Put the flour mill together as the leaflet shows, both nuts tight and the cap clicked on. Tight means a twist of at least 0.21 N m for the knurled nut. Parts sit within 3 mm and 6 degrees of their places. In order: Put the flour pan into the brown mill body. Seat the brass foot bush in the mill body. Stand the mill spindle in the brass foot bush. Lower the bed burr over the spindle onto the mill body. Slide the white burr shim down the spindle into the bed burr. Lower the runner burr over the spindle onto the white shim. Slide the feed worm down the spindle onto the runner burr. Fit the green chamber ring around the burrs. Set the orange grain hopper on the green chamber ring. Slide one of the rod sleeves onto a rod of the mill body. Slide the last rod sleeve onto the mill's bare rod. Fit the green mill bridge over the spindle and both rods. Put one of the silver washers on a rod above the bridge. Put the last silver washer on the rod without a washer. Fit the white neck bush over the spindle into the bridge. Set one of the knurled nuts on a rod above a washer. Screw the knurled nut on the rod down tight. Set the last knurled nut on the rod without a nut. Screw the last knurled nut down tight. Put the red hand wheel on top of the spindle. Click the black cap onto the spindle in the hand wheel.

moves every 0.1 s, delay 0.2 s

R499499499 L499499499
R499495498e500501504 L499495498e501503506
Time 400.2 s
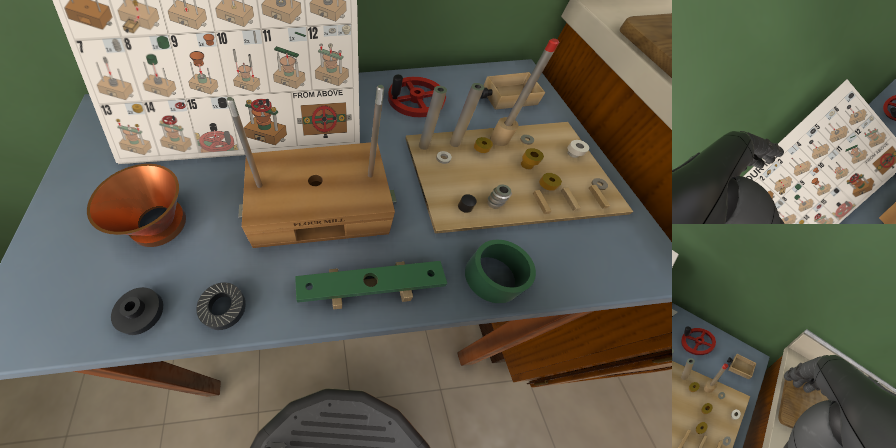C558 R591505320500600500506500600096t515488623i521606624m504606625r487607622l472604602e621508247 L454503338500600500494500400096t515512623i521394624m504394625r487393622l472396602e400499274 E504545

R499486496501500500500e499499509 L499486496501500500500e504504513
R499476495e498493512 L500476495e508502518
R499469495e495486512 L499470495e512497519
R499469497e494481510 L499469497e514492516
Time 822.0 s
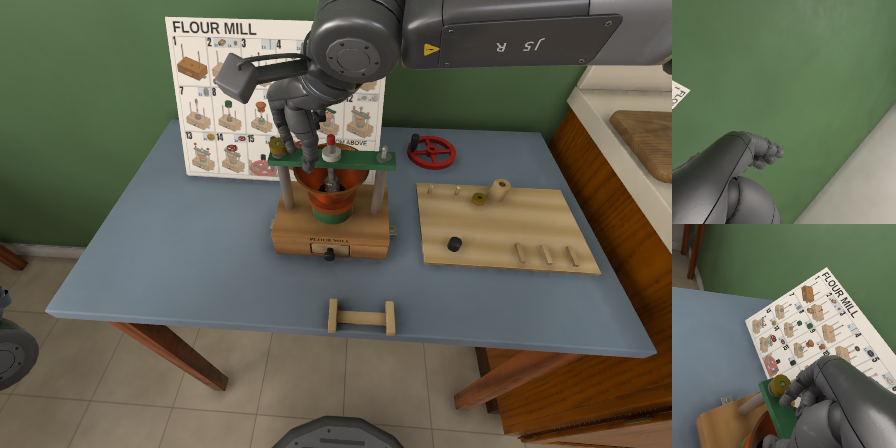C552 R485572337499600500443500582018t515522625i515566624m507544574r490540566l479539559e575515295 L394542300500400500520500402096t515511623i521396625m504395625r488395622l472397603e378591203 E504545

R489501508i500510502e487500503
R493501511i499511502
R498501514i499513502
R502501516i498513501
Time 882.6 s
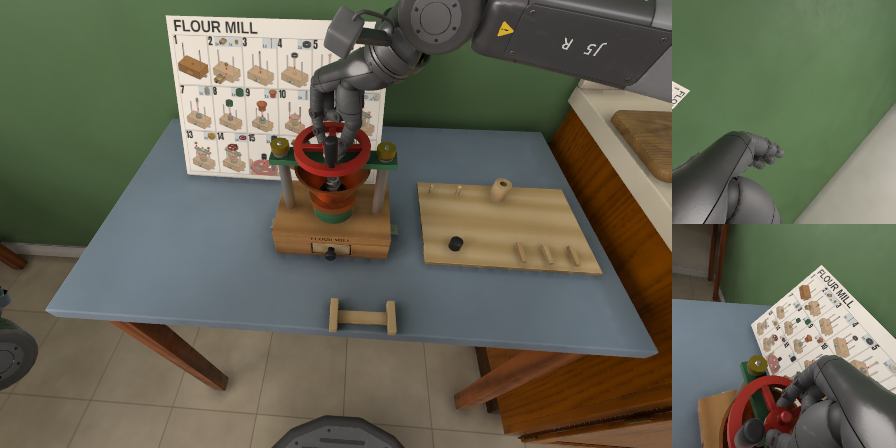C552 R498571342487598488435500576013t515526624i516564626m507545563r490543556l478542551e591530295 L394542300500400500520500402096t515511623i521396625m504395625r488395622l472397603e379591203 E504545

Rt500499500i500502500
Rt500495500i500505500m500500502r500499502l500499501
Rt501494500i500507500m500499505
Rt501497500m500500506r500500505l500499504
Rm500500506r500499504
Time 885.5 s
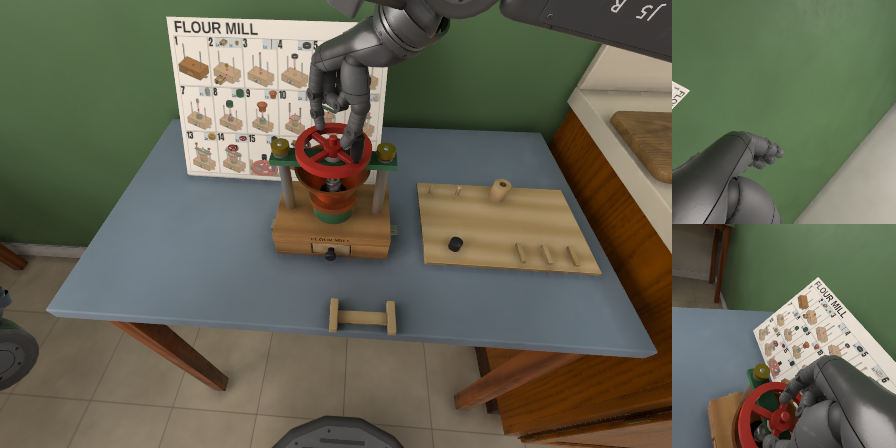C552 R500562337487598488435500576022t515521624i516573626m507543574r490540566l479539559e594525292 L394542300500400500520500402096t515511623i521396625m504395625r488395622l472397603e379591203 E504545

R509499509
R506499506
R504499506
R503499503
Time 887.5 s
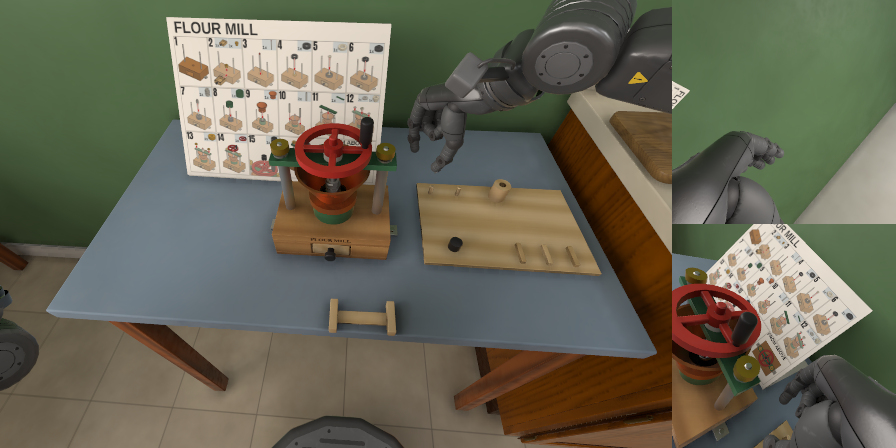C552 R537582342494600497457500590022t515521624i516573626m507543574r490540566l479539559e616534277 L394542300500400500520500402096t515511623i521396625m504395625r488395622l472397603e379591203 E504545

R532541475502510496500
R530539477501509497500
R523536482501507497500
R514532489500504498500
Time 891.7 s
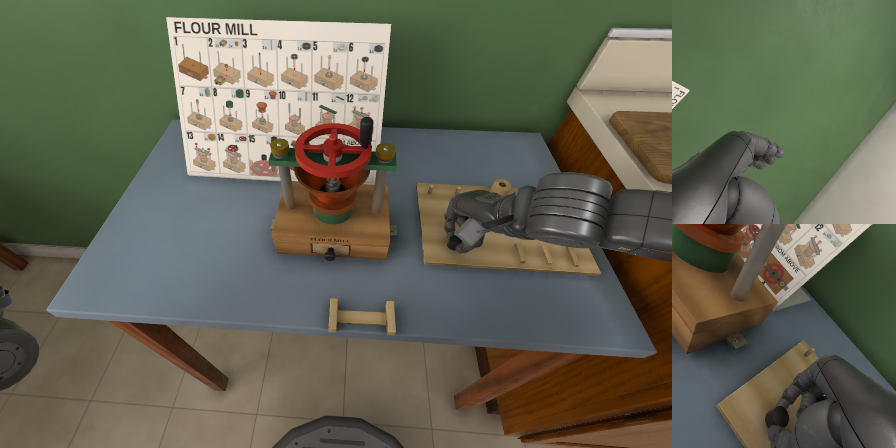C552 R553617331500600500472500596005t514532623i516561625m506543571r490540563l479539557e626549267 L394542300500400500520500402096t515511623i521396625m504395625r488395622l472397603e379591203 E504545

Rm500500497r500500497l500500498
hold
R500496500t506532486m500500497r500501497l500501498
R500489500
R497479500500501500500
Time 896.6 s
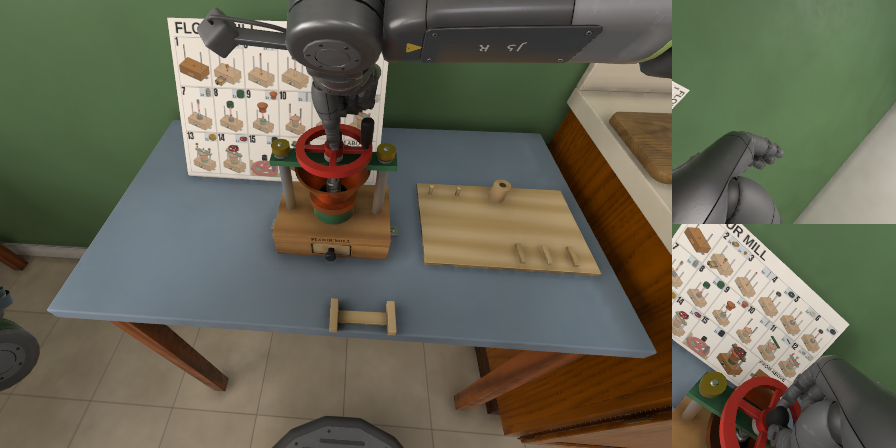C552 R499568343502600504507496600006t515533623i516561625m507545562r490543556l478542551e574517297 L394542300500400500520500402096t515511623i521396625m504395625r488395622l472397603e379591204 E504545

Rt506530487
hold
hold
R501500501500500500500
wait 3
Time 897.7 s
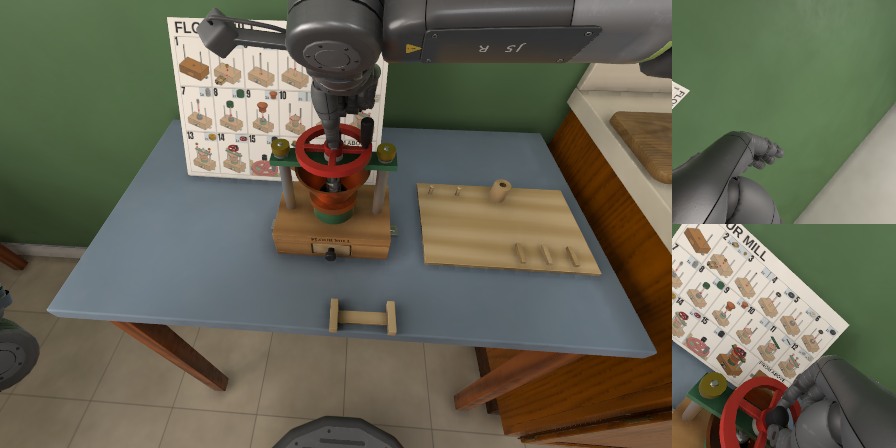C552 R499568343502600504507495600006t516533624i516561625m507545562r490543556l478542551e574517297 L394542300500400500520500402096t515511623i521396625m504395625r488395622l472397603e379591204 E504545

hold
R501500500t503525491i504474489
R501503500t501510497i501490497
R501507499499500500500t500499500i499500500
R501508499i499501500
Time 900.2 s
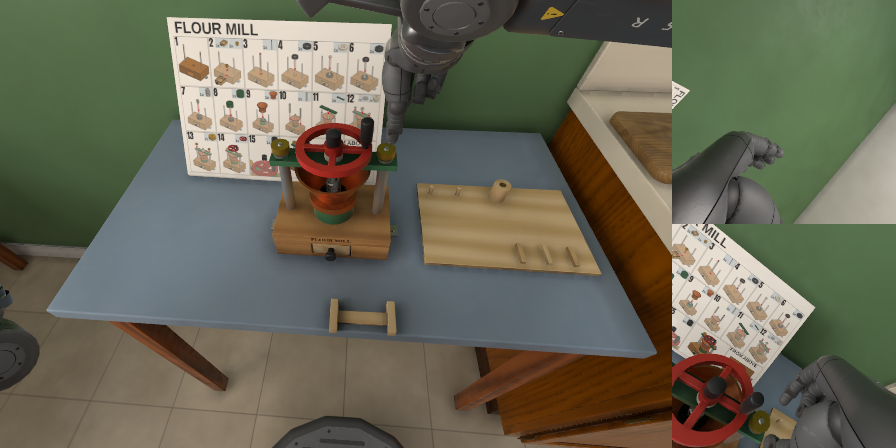C552 R521561339497600504512496599020t515522624i515571625m506543574r490541566l479539559e595517287 L394542300500400500520500402096t515511623i521396625m504395625r488395622l472397603e379591203 E504545

R563502483501508508500e552521453
R563501483501508508500e548523449
R561502483500507508500e542524447
R553501486500506507500e533523452
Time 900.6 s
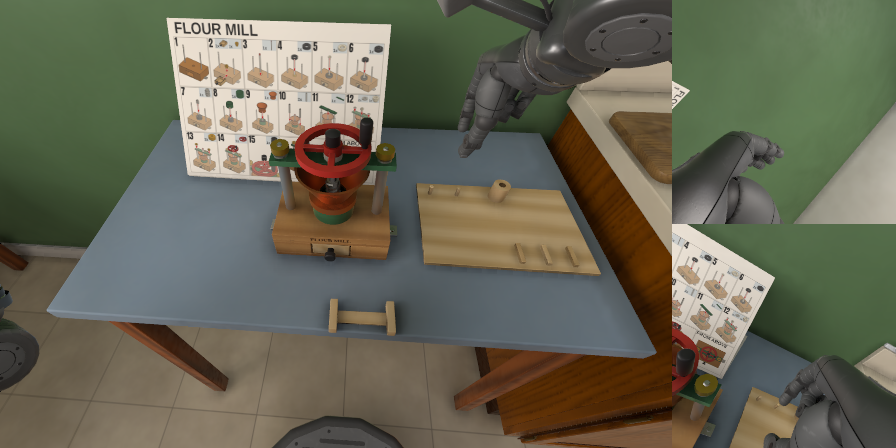C552 R547562332486599506523497597019t515523624i515571625m506543574r490541566l479539559e621526267 L394542300500400500520500402096t515511623i521396625m504395625r488395622l472397603e379591203 E504545

R545501488500505505500
R533501492500504504500
R522500495
R511500498500501501500
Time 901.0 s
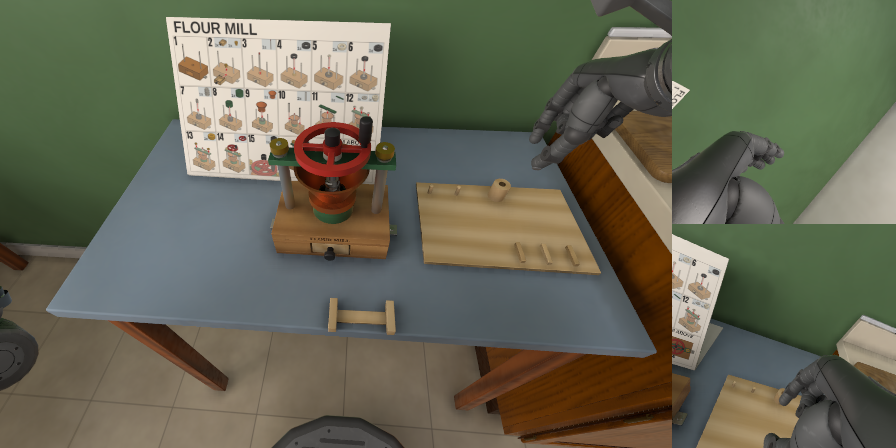C552 R565562326477597508531499595019t515523624i515571625m506543574r490541566l479539559e631534251 L394542300500400500520500402096t515511623i521396625m504395625r488395622l472397603e378591203 E504545

hold
hold
hold
hold
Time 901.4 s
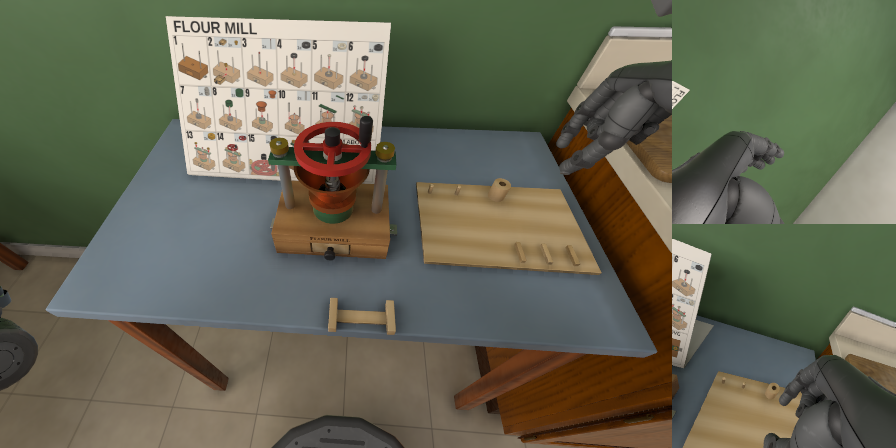C552 R570562325476597509532499595019t515523624i515571625m506543574r490541566l479539559e633535249 L394542300500400500520500402096t515511623i521396625m504395625r488395622l472397603e378591203 E504545

hold
hold
hold
hold
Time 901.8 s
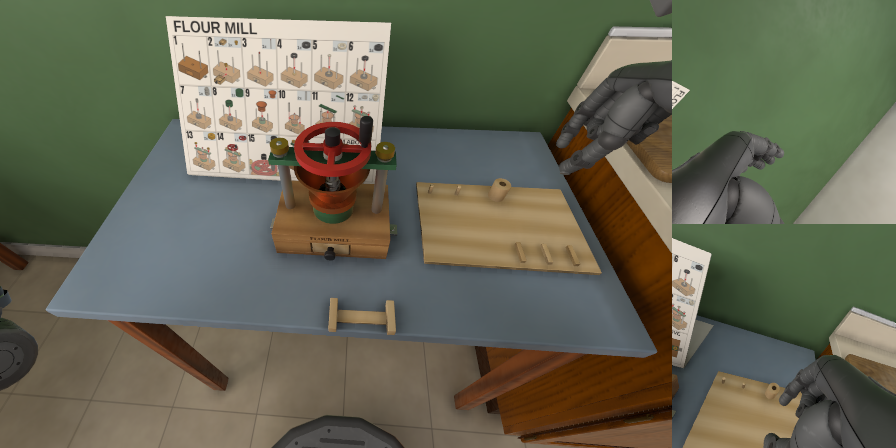C552 R570562325476597509532500595019t515523624i515571625m506543574r490541566l479539559e633535249 L394542300500400500520500402096t515511623i521396625m504395625r488395622l472397603e378591203 E504545

hold
hold
hold
hold
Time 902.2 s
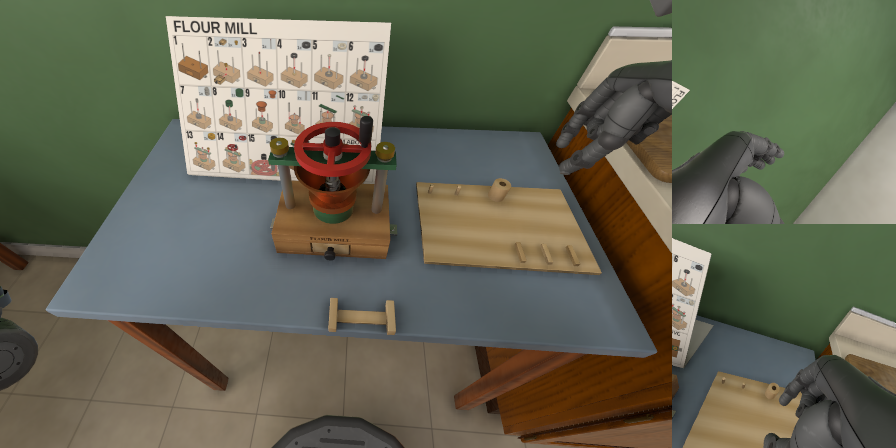C552 R570562325476597509532499595019t515523624i515571625m506543574r490541566l479539559e633535249 L394542300500400500520500402096t515511623i521396625m504395625r488395622l472397603e378591203 E504545

done
